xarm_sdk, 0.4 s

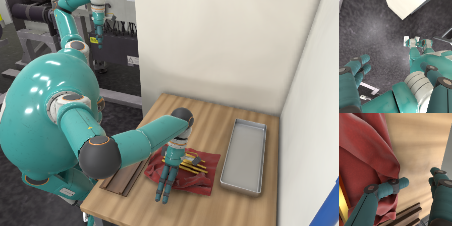R 352 -450 887, -24 -33 -91, -53 -74 41, 46, tips 0 16 127, 12 80 144, -12 79 144. L 197 327 1101, -10 -1 -99, -1 -100 1, 106, tips 0 62 145, 12 -61 146, -12 -61 146. Base. Camera 209 -950 1583, 21 77 -60, 97 -26 1
right.set_servo_cartesian([352.1, -450.0, 886.9, 156.0, 0.0, -35.8])
right.set_gripper_position(313)
right.move_thumb(0.0, 16.0, 127.0)
right.move_index(11.5, 79.5, 144.2)
right.move_middle(-11.5, 79.4, 144.3)
left.set_servo_cartesian([196.6, 327.5, 1101.4, 179.4, 5.7, -0.5])
left.set_gripper_position(718)
left.move_thumb(0.0, 62.2, 145.3)
left.move_index(11.5, -61.5, 146.1)
left.move_middle(-11.5, -61.3, 146.3)
base.move(0.0, 0.0, 0.0)

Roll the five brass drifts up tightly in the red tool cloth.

right.set_servo_cartesian([352.7, -449.8, 892.5, 155.9, 0.1, -35.8])
right.set_gripper_position(323)
right.move_thumb(0.0, 14.4, 128.5)
right.move_index(11.5, 79.1, 144.1)
right.move_middle(-11.5, 78.7, 144.2)
left.set_servo_cartesian([197.1, 327.5, 1101.0, 179.4, 5.7, -0.5])
left.set_gripper_position(721)
left.move_thumb(0.0, 62.9, 145.1)
left.move_index(11.5, -60.9, 146.5)
left.move_middle(-11.5, -61.3, 146.2)
base.move(0.0, 0.1, 0.0)
